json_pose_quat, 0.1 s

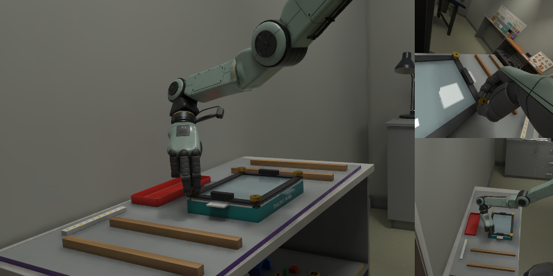R 576 -224 79, 0 1 -100, -17 98 1, 16, tips 18 39 148, 31 72 149, 9 77 150, -13 52 68. Base. Camera 275 878 370, 22 -96 -15, -97 -22 -6
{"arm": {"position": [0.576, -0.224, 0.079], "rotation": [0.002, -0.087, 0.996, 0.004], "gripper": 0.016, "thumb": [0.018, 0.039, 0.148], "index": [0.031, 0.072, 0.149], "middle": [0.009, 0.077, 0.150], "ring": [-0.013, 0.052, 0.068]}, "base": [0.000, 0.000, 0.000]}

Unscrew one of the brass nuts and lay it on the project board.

{"arm": {"position": [0.577, -0.224, 0.080], "rotation": [0.001, -0.074, 0.997, -0.001], "gripper": 0.017, "thumb": [0.017, 0.040, 0.148], "index": [0.030, 0.073, 0.149], "middle": [0.008, 0.078, 0.150]}}
